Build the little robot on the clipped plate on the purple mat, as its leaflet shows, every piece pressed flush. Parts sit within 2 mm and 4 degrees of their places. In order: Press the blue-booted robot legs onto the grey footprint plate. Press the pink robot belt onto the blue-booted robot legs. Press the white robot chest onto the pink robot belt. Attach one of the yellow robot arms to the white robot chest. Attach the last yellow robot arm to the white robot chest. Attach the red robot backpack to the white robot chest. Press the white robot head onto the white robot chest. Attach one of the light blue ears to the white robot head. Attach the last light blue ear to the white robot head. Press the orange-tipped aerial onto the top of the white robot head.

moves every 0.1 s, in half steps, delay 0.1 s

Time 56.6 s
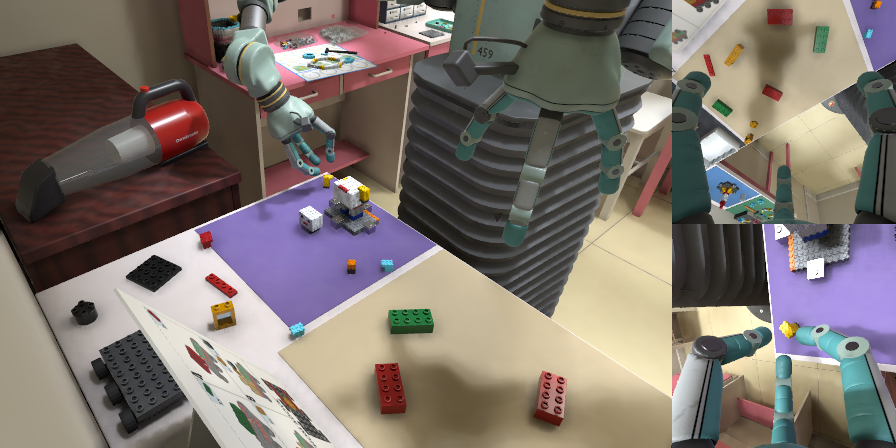C537 R494629471553585501415553499028t500478646i519511647m481511647e469554536 L548564351500600500443500582142t500582647i571459647m429459647e617522349

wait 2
R504506501
R510514501
R514522500
R516524500
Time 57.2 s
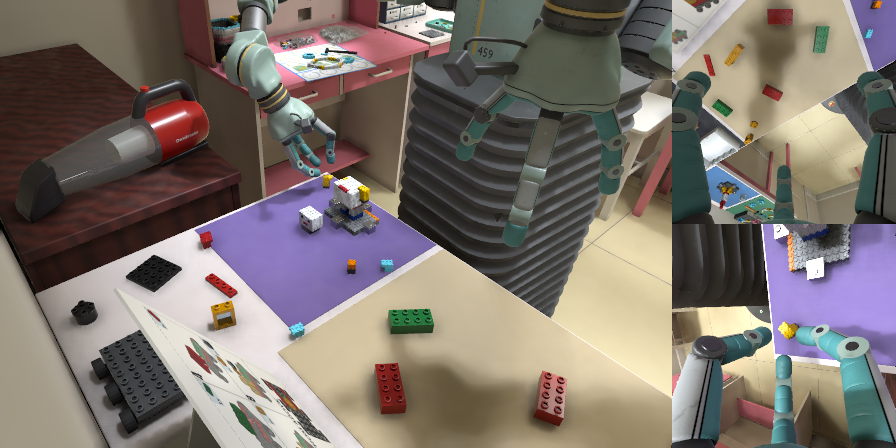C537 R495630471553585501415553499028t500478646i519511647m481511647e469554536 L548564351500600500443500582142t500582647i571459647m429459647e617522349

R516522502
R514518500
R510512501
R508508501
